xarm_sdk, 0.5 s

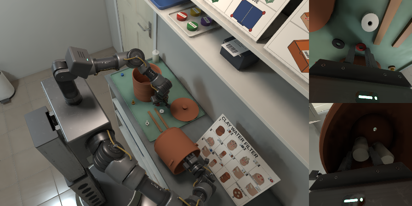R 435 -288 152, -5 100 -7, 0 -7 -100, 51. L 555 124 19, 4 27 -96, -99 15 0, 29. Base. Camera 30 -645 1317, 32 49 -81, 85 -53 1
right.set_servo_cartesian([434.7, -287.7, 152.0, -94.0, 0.3, 3.1])
right.set_gripper_position(392)
left.set_servo_cartesian([555.4, 124.1, 19.3, 179.9, 16.0, -98.7])
left.set_gripper_position(225)
base.move(0.0, 0.0, 0.0)

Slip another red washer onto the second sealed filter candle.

right.set_servo_cartesian([433.9, -287.2, 153.0, -94.2, -21.8, 4.6])
right.set_gripper_position(316)
left.set_servo_cartesian([556.6, 105.4, 69.2, 179.7, 10.7, -97.7])
left.set_gripper_position(186)
